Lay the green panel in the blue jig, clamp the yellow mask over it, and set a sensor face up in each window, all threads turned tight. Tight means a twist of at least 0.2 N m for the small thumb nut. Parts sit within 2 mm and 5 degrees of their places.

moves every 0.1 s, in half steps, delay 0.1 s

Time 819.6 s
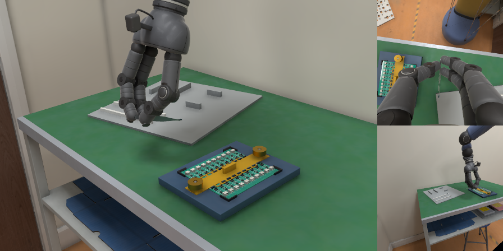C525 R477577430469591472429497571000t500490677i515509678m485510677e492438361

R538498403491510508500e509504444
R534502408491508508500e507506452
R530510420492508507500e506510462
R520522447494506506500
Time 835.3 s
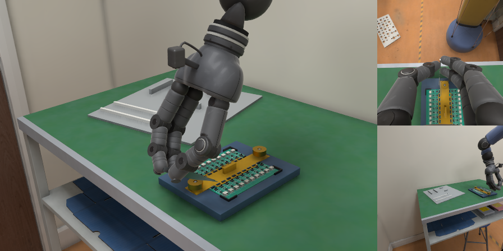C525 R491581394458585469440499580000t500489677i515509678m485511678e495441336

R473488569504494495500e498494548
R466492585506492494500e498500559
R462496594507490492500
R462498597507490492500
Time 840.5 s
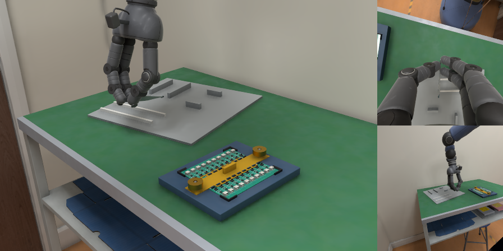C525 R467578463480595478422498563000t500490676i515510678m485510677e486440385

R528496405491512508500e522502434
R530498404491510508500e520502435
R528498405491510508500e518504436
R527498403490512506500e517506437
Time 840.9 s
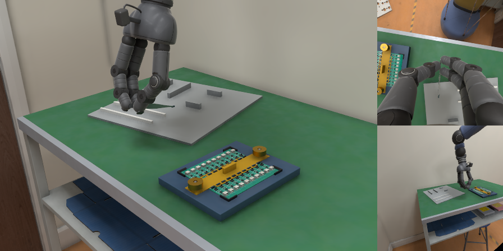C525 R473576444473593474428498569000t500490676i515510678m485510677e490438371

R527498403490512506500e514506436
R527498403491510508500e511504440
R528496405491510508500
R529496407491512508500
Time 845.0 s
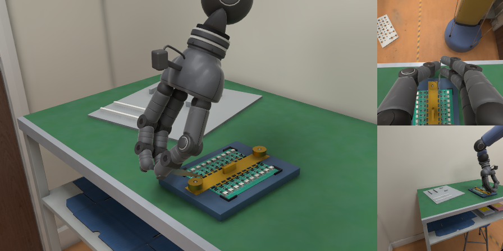C525 R485584401458585468441501580000t500490677i515510678m485511678e495444342

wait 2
R498496501
R498492501t500504498
R498488501i500495498
R497486499
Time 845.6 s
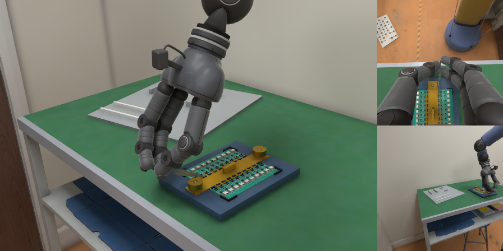C525 R485584401458585468441501580000t500489677i515510678m485511678e495443342

R497484499
R498482504500498500500
R500486523502484496500i500496499
R501490546506470494500
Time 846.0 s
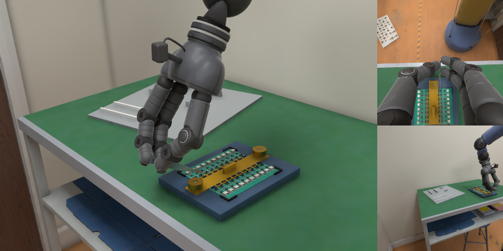C525 R485581401458585468440501580000t500489677i515510678m485511678e495442342

R502492563507458492500e485476590
R504494567509454492500e480470593
R505496569511452491500e480476581
R506498566512452493500e481482571
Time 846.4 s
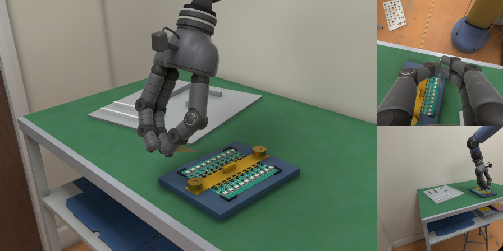C525 R487580414473589463419500558000t500489677i515510678m485511678e491435361

R505496564512452493500
R505496564513452495500
R504496567513452495500
R504496567514452496500e489500537
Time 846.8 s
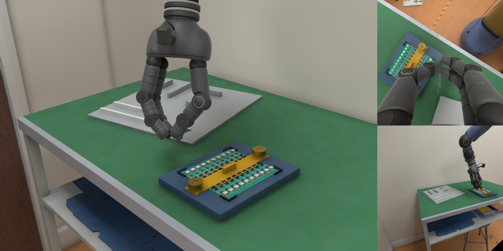C525 R489580426488592464405500531000t500489677i515510678m485511678e488432371

R506496566513450499500e498514520
R507498563513452499500
R507498563513452499500e498510517
R506496566514452501500e506522506
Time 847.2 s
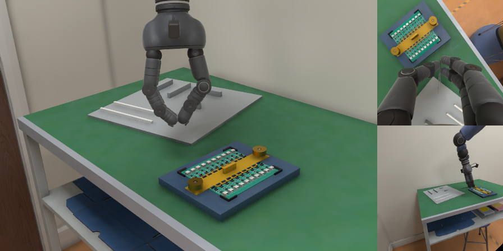C525 R491580440501596470400499496000t500489677i515510678m485511678e486432377

R506500566514452504500e507526505
R507508563514452504500e510534501
R505522555512452505500e516546495
R504538542512456505500
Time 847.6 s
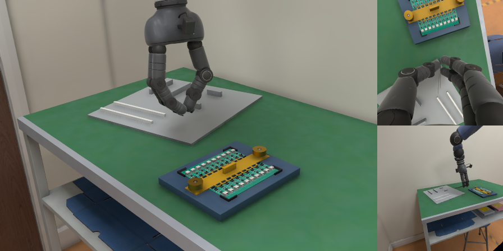C525 R493582456508598482409499458000t500489677i515510678m485511678e488438379

R502544524509472504500
R499542510
R497526502
hold
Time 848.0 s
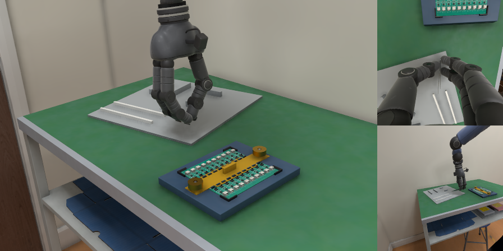C525 R494590460507599488418499443000t500489677i515510678m485511678e489444379

hold
hold
hold
R502510499t500506498i500495498m500496498
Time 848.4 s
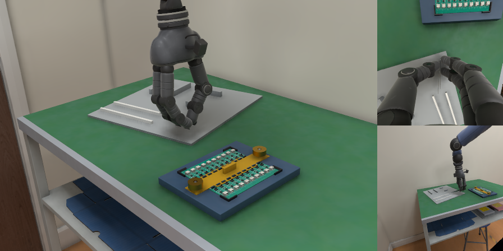C525 R494591460508599488418500443000t500489677i515510678m485511678e489444379

R504520500m500495498
R503516501t500507497i500494497
hold
R497498499
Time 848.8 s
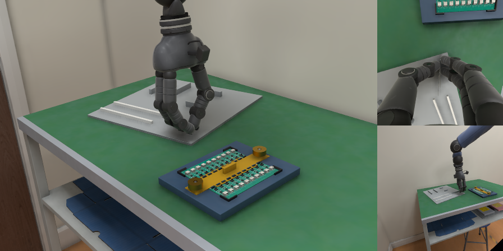C525 R495594460508599488418500443000t500489677i515509678m485511678e489447379

Ri500495498
hold
hold
R497500502
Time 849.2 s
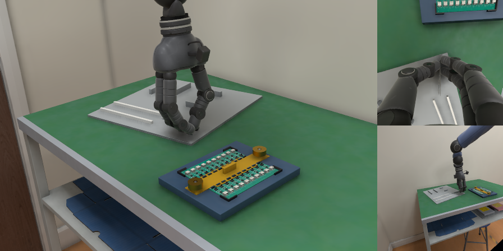C525 R495594460508599488418500443000t500490677i515510678m485511678e490447379

R497502502
R497506499
R497506499
R498506501
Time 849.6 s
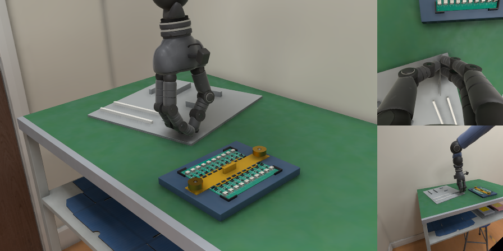C525 R495596460508599488418500443000t500490677i515510678m485511678e490448379

R498506501
R497496499
hold
hold
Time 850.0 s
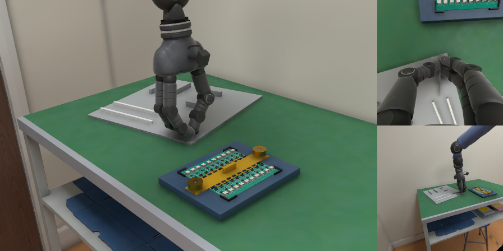C525 R495596460508599489418500443000t500490677i515510678m485511678e490448379

hold
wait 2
Rt500503499i500497499m500498499
R498496501t500499500i500499500m500499500
Rt500498500i500502500m500502500
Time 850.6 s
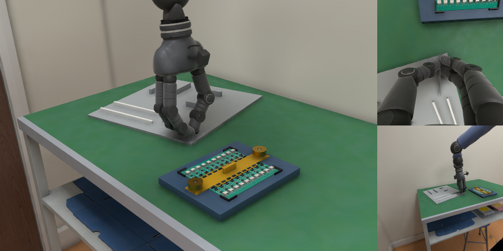C525 R495596460508599488418500443000t500489677i515510678m485511678e490448379

R497494502t500498500i500503500m500503500
Rt500497500i500504500m500504500
R497494502502500499500t500494500i500506500m500506500
R491494505512498493500m500503500
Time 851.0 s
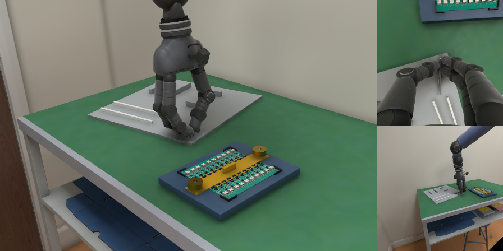C525 R495595460508599489418500443006t500486677i515513678m485514678e490448379

R486492508524496486500m500502500
R482492508530498485500e525520423
R479496512530498485500e529544418
R483504515523498489500
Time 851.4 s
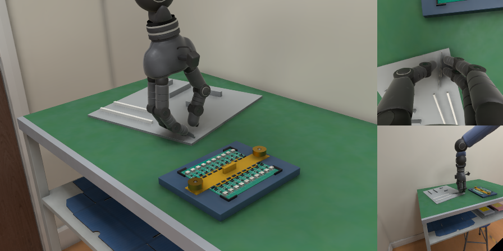C525 R492594463518598508420519444013t500481677i515517678m485517678e494451366

R487506517513498495500
R490504515505500497500
R496500509502500499500
R503496505
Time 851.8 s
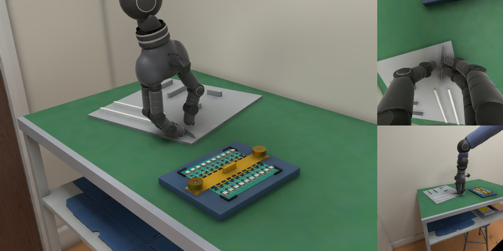C525 R491595465521597513421525445013t500481677i515517678m485517678e495453364

R507492505t500500499
R508490507
R510488508
R508486509
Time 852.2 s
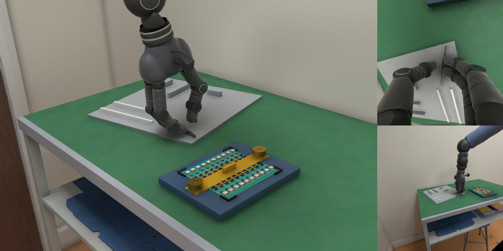C525 R492594466520597514421525444013t500481676i515517678m485517678e495453364

R508486509
R503490505
hold
hold
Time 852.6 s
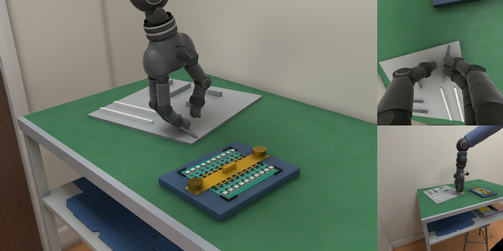C525 R494592468520597514421525444013t500481676i515517678m485517678e494452364

R501472502496500505500t500495500i500504500m500505500
R502444503489500513500t500487500i500513500m500513500
R498420504486500520500t500484500i500517500m500517500
R488414500484500523500i500513500m500513500e486452513
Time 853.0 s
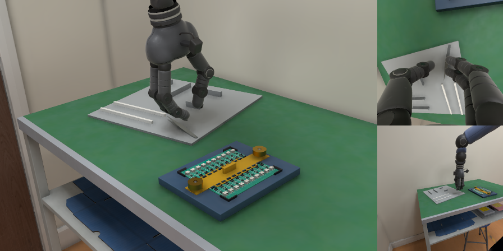C525 R494586468515599509419517443029t500473676i515524678m485525678e494449365

R487422498484502521500
R487440498487502517500
R493466500t500499500
R497486499498500504500
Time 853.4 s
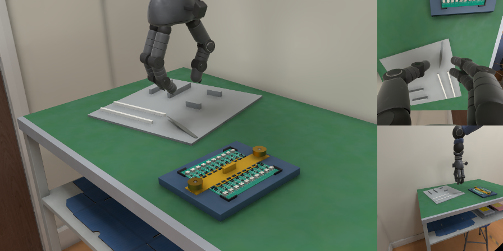C525 R492572467501600500418501443047t500465676i515534678m485534678e491440367

hold
R498498501
hold
hold
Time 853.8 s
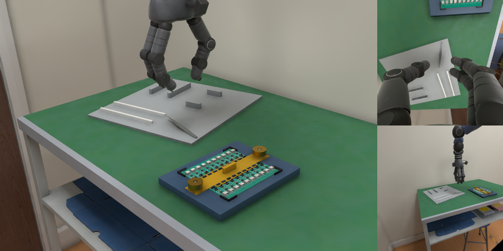C525 R492571467500600500418500443048t500464676i515534678m485535678e491440367

hold
R513498483500504500500t500504500i500495500m500496500
R532498463500508500500t500511500i500488500m500488500
R553496444500514500500t500501500i500499500m500499500
